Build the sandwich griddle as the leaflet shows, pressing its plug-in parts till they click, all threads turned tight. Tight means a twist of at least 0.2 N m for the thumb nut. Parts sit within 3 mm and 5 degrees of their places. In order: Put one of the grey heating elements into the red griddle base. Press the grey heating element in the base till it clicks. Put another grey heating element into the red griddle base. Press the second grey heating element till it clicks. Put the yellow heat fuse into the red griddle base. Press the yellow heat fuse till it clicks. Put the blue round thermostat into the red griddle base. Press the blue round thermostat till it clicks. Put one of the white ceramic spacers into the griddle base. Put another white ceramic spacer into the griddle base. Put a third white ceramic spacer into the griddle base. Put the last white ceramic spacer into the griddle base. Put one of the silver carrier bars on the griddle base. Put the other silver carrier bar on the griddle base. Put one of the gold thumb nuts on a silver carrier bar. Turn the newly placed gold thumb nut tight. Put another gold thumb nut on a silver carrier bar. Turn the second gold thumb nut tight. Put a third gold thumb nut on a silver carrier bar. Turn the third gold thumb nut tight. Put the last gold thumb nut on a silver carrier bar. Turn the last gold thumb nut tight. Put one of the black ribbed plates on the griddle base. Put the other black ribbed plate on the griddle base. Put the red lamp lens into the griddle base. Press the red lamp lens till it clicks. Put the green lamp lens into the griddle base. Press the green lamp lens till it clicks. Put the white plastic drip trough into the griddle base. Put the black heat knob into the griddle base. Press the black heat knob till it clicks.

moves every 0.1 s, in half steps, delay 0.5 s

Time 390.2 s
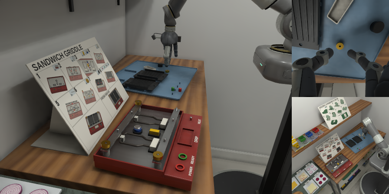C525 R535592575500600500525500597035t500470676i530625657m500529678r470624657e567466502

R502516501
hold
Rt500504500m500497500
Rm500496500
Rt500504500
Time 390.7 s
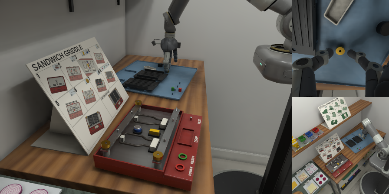C525 R535602575500600500526500597035t500470676i530625657m500529678r470624657e564471504

Rt500504500m500496500
R500502500t500504500m500496500
Rt500504500m500496500
Rt500504500m500496500
Rt500504500m500496500
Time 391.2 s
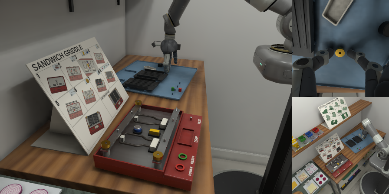C525 R535603575500600500526500597030t500472676i530625657m500526678r470624657e564472504

Rt500501500m500499500
Rt500504499i500496503m500493498r500497503
Rt500508497i500493506m500488495r500493506
Rt500509497i500493506m500486495r500493506
Rt500510496i500492506r500492506
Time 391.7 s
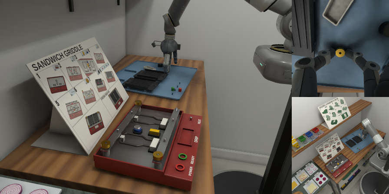C525 R535603575499600500526501596022t500476676i530625657m500521678r470624657e564472504

Rt500510497i500492506r500492506
Ri500492506r500492506
Ri500492505r500492505
Ri500492505m500487495r500492505
R500500500i500492505r500494504
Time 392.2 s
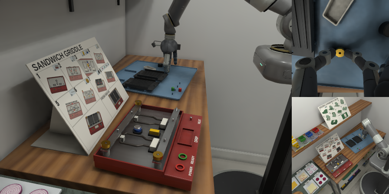C525 R535603575499600500526501597019t500477676i530618662m500519677r470618663e564472504

R500490500i500492505r500493504
R501474498500498500500r500496502
R501452490500494500500
R500436477500488500500r500498501
R498424454500476500500
